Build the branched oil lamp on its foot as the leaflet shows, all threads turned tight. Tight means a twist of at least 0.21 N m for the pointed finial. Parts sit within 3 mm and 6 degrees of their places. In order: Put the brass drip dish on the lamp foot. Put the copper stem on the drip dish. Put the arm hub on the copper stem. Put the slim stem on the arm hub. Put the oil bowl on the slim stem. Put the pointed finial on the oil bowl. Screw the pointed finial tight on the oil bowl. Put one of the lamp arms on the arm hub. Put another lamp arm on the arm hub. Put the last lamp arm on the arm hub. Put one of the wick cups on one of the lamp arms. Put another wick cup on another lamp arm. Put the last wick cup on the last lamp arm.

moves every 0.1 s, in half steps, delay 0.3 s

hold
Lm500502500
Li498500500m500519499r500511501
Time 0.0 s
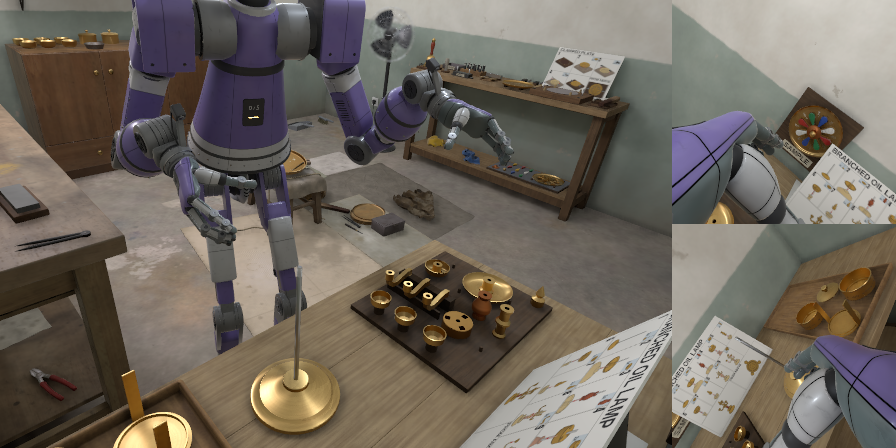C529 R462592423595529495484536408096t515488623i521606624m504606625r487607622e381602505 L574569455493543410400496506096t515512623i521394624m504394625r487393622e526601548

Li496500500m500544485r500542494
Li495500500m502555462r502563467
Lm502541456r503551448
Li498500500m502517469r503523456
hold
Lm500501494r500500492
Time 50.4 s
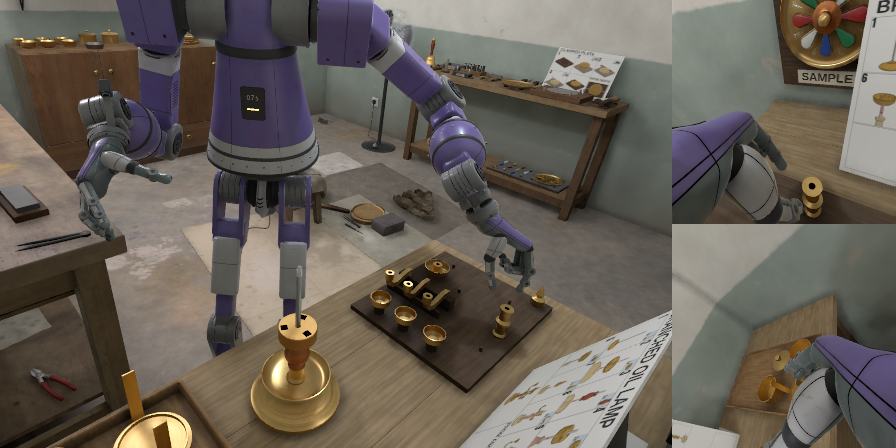C529 R426581402584529454446535424096t515488623i521606624m504606625r487607622e396594510 L592627422496591458400500510022t515479624i515427625m506456574r490460567e567561518

L498528494e493512486
L499524498e493512493
L500516500
L500506500
hold
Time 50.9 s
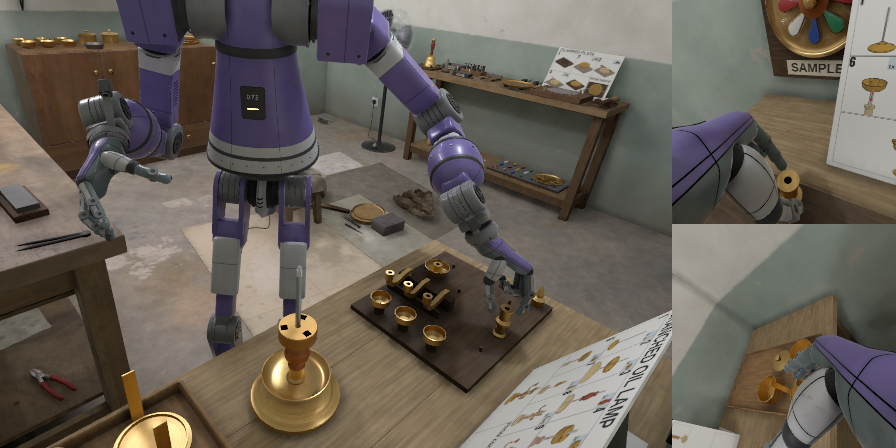C529 R426581402584529454446535424096t515488623i521606624m504606625r487607622e396593511 L591635416496591458400500510022t515479624i515427625m506456574r490460567e564567510

Lt500498500i500501500
Lt500496500i500504500
hold
Lt500496500i500504500
Li500504500
Lt500497500
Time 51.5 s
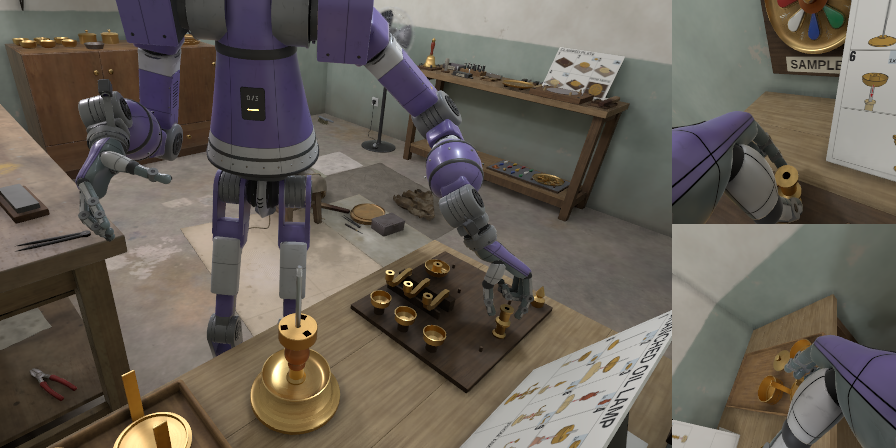C529 R426581402584529454446535424096t515488623i521606624m504606625r487607622e396594510 L591637416496591458400500510020t515477624i515428625m506456574r490460567e564569510

Lt500497500i500504500
Lt500497500i500504500
Lt500497500i500504500
Lt500497500i500504500
Lt500497500i500504500
Lt500497500i500499500
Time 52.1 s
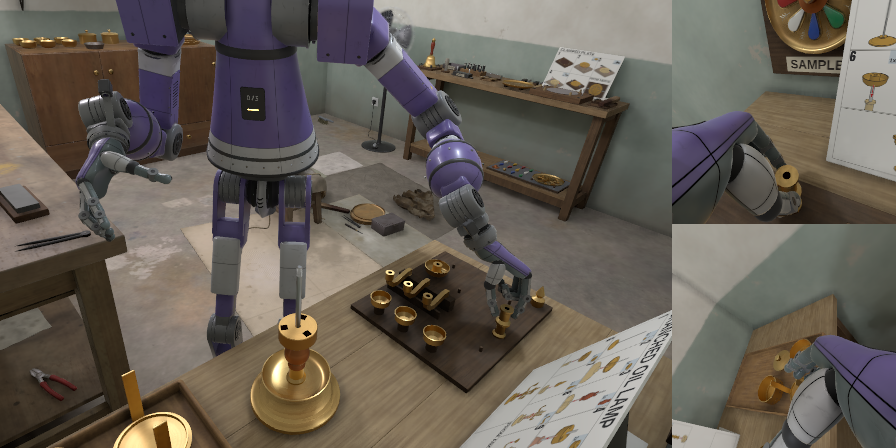C529 R426581402584529454446535424096t515488623i521606624m504606625r487607622e396594510 L591637416496591458400500510010t515471624i515436625m506456574r490460567e564569510

Lt500499500
Lt500496499i501507498m500500499r500500499
Lt501489497i502514496m500500497r500500497
Lt502485495i503518494
Lt502484495m500500497r500500497
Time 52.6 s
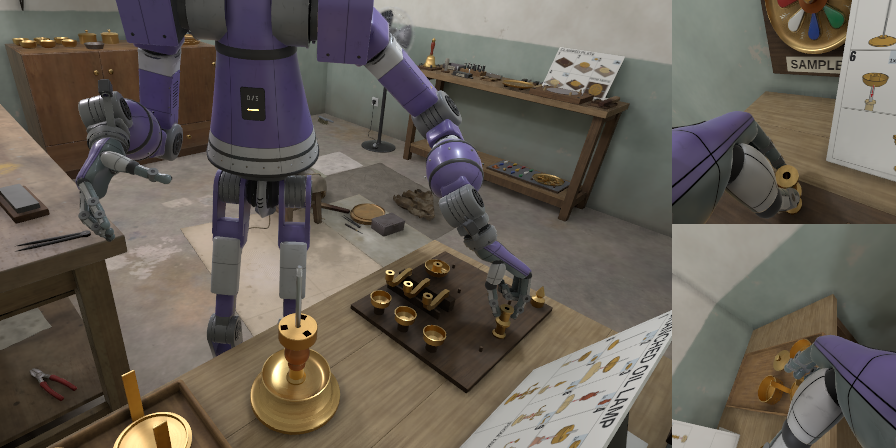C529 R426581402584529454446535424096t515488623i521606624m504606625r487607622e396594510 L591637416496591458400500510007t515468624i515436625m506456575r490460567e564569510

Li502515495m500500497r500500497
Lm500500497r500500497
Lm500500497r500500497
Lm500500497r500500497
L500498500
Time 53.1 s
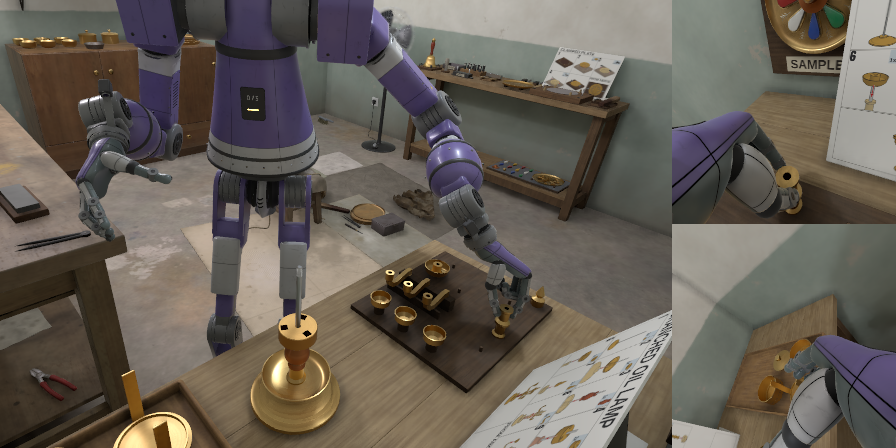C529 R426581402584529454446535424096t515488623i521606624m504606625r487607622e396594510 L591637416496591458400500510005t515467624i516440625m506456570r490460562e564569510

L500486500m500500497r500499497
L500472500
L494462499500502500500m500500497
L486456493500506500500m500499498r500499499
L463452484500514500500e519474499
